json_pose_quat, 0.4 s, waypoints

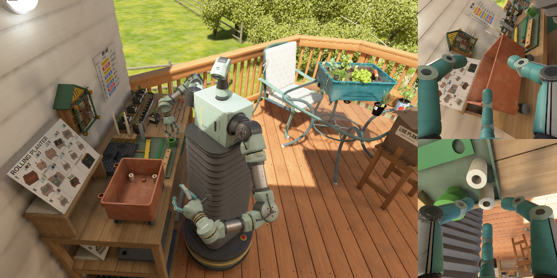R 35 -514 886, -11 18 -98, -99 -6 10, 46, tips 0 -31 147, 27 16 147, -27 16 147. L 390 154 1077, -11 -99 0, -86 10 -50, 67, tips 0 42 146, 36 -21 147, -36 -21 146. Base. Camera 779 832 1999, -50 -61 -61, -78 62 1
{"right": {"position": [0.035, -0.514, 0.886], "rotation": [0.026, -0.722, 0.684, 0.103], "gripper": 0.046, "thumb": [0.000, -0.031, 0.147], "index": [0.027, 0.016, 0.147], "middle": [-0.027, 0.016, 0.147]}, "left": {"position": [0.390, 0.154, 1.077], "rotation": [0.387, 0.316, -0.633, 0.592], "gripper": 0.067, "thumb": [0.000, 0.042, 0.146], "index": [0.036, -0.021, 0.147], "middle": [-0.036, -0.021, 0.146]}, "base": [0.000, 0.000, 0.000]}

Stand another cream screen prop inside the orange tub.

{"right": {"position": [0.036, -0.513, 0.859], "gripper": 0.035, "thumb": [0.000, -0.025, 0.147], "index": [0.023, 0.013, 0.147], "middle": [-0.023, 0.013, 0.147]}}
